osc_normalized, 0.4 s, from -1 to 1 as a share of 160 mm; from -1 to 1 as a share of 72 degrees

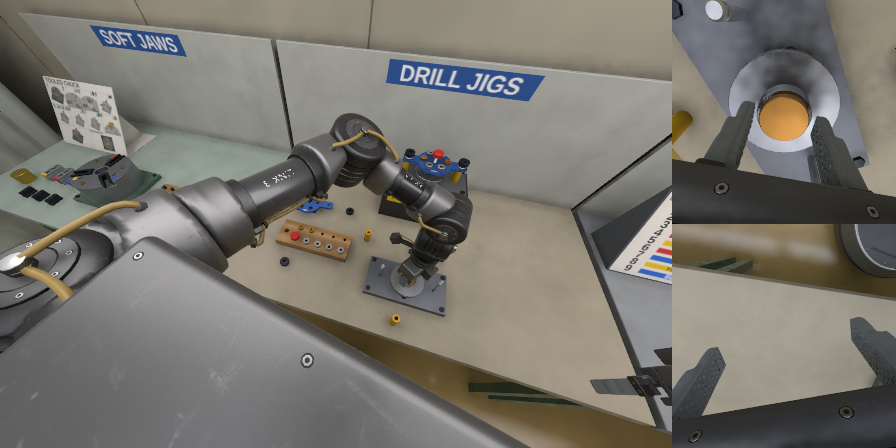R 361 -438 219, 0 0 -100, -52 85 0, 110. L 455 -45 71, 0 0 -100, 89 -45 0, 51. Base. Head 27 54. Camera 115 33 710, 52 27 -81, 45 -89 0

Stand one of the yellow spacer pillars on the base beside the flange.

[-0.029, 0.422, -0.103, 0.000, 0.000, 0.115, 0.06, -0.013, 0.212, 0.287, 0.000, 0.000, 0.000, 0.08, 0.000, 0.000, 0.000, 0.000, 0.000]
